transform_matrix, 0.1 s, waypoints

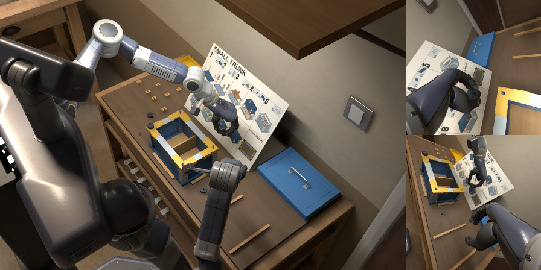R 412 -148 218, 0 0 -100, 77 63 0, 34, tips 15 22 124, 23 71 126, 7 72 125, -10 40 66, -21 39 59. L 580 68 150, -1 2 -100, -65 76 2, 18, tips 15 -29 124, 23 -62 125, 7 -61 125, -10 -43 56, -22 -41 51. Base. Camera -33 -646 1222, 38 53 -76, 81 -59 0
right matrix: -0.635 0.773 0.001 0.412 0.773 0.635 0.003 -0.148 0.001 0.003 -1.000 0.218; gripper: 0.034; thumb: 0.015 0.022 0.124; index: 0.023 0.071 0.126; middle: 0.007 0.072 0.125; ring: -0.010 0.040 0.066; little: -0.021 0.039 0.059
left matrix: -0.757 -0.653 -0.006 0.580 -0.653 0.757 0.018 0.068 -0.007 0.018 -1.000 0.150; gripper: 0.018; thumb: 0.015 -0.029 0.124; index: 0.023 -0.062 0.125; middle: 0.007 -0.061 0.125; ring: -0.010 -0.043 0.056; little: -0.022 -0.041 0.051
base: 0.000 0.000 0.000

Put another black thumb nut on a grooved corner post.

right matrix: -0.642 0.767 0.000 0.412 0.767 0.642 0.000 -0.148 0.000 0.000 -1.000 0.218; gripper: 0.033; thumb: 0.015 0.022 0.125; ring: -0.010 0.040 0.065; little: -0.022 0.039 0.059
left matrix: -0.366 -0.930 -0.015 0.528 -0.930 0.366 0.020 0.050 -0.013 0.021 -1.000 0.161; gripper: 0.004; thumb: 0.015 -0.039 0.122; index: 0.023 -0.058 0.124; middle: 0.006 -0.056 0.123; ring: -0.010 -0.042 0.056; little: -0.021 -0.040 0.053
base: 0.000 0.000 0.001
